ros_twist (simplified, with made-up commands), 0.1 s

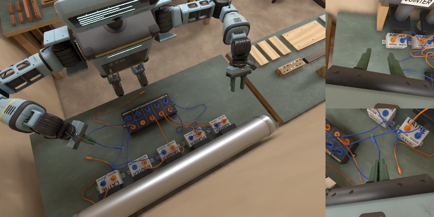R 451 -311 176, 31 34 -89, 75 -66 1, 3. L 526 463 199, 61 -11 -79, -18 -98 0, 44. Base. Camera 725 -95 935, -34 19 -92, 45 89 2

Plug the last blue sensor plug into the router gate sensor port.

right_twist: {linear: {x: -0.074, y: -0.097, z: -0.104}, angular: {x: 0.09, y: -0.06, z: 0.03}}
right_gripper: {position: 0.000}
left_twist: {linear: {x: 0.000, y: 0.000, z: 0.000}, angular: {x: 0.00, y: 0.00, z: 0.00}}
left_gripper: {position: 0.044}
cmd_vel: {linear: {x: 0.000, y: 0.000}, angular: {z: 0.00}}
